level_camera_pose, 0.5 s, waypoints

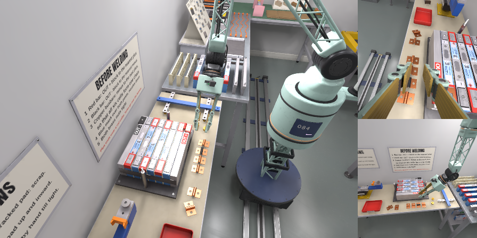R 112 736 701, -19 72 -67, -97 -3 24, 32. Camera 904, 0 70 72, 100 0 0
R528684425481572433403497524032

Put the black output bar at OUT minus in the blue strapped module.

R531710423483573434403500525032
